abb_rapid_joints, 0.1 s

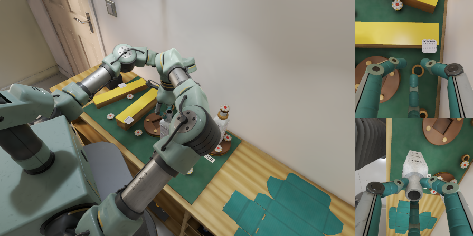R joints 121 -4 -101 79 -89 102 -134, 444 106 303, 0 0 -100, 100 0 0, 23, tips 0 -19 146, 16 11 146, -17 11 146. L joints 104 28 -122 59 -127 122 39, 584 387 165, -21 46 -86, 60 76 25, 29, tips 0 23 147, 19 -12 146, -20 -11 147. Torso joints 326. Base. Camera 179 -366 898, 36 55 -75, 86 -50 4
T_ROB_R: MoveAbsJ [120.9,-3.8,-101.0,78.6,-88.9,101.9,-133.7], vmax, fine, tool0;
T_ROB_R: g_MoveTo 22.8;
T_ROB_R: Set_thumb [0.0,-18.7,145.6];
T_ROB_R: Set_index [16.5,10.7,145.7];
T_ROB_R: Set_middle [-16.6,10.8,146.1];
T_ROB_L: MoveAbsJ [103.6,28.1,-122.1,59.4,-127.3,121.6,39.2], vmax, fine, tool0;
T_ROB_L: g_MoveTo 29.4;
T_ROB_L: Set_thumb [0.0,22.7,146.8];
T_ROB_L: Set_index [19.4,-11.5,146.2];
T_ROB_L: Set_middle [-19.7,-11.4,146.5];
Set_torso [325.7];
Set_base [0.0,0.0,0.0];

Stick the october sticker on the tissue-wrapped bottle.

T_ROB_R: MoveAbsJ [119.8,-4.2,-101.6,79.6,-89.7,100.8,-132.7], vmax, fine, tool0;
T_ROB_R: g_MoveTo 8.0;
T_ROB_R: Set_thumb [2.0,-0.3,136.1];
T_ROB_R: Set_index [-8.5,-3.3,129.7];
T_ROB_R: Set_middle [7.6,-3.0,131.0];
T_ROB_L: MoveAbsJ [102.7,27.6,-122.3,56.5,-127.2,120.7,37.5], vmax, fine, tool0;
T_ROB_L: g_MoveTo 29.2;
T_ROB_L: Set_thumb [0.0,23.5,146.7];
T_ROB_L: Set_index [20.1,-12.1,146.2];
T_ROB_L: Set_middle [-19.5,-11.4,146.6];
